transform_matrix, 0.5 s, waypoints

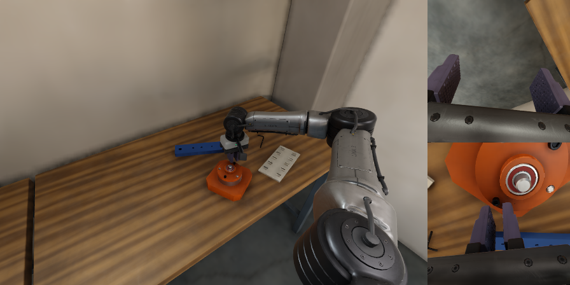R 258 -658 956, 0 1 -100, 80 59 0, 14. L 517 82 1158, 0 0 -100, 0 -100 0, 94. Base. Head -75 40. Camera 182 -82 1517, 20 -74 -65, -97 -26 0
right matrix: -0.594 0.805 -0.001 0.258 0.805 0.594 0.007 -0.658 0.006 0.003 -1.000 0.956; gripper: 0.014
left matrix: 1.000 0.001 0.000 0.517 0.001 -1.000 0.000 0.082 0.000 0.000 -1.000 1.158; gripper: 0.094
base: 0.000 0.000 0.000
head: -1.308 0.702

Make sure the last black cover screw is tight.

right matrix: -0.594 0.805 -0.001 0.258 0.805 0.594 0.004 -0.659 0.004 0.001 -1.000 0.945; gripper: 0.000
left matrix: 1.000 0.000 0.000 0.517 0.000 -1.000 0.000 0.082 0.000 0.000 -1.000 1.158
